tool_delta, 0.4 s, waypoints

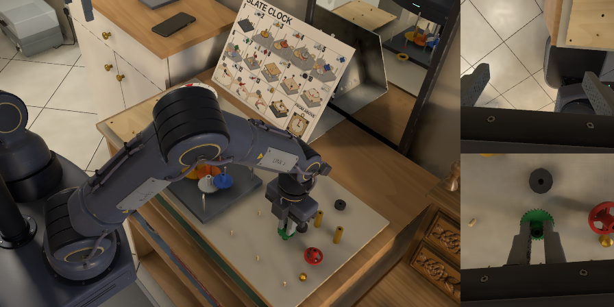R 138 857 607, 0 100 0, 66 0 -75, 13. L -391 576 1095, 0 100 0, 65 0 -76, 110. Base. Camera 914, 1 71 70, 100 -1 0

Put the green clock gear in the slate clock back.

R501497479500500500487 L500500500500500500500 B500500500
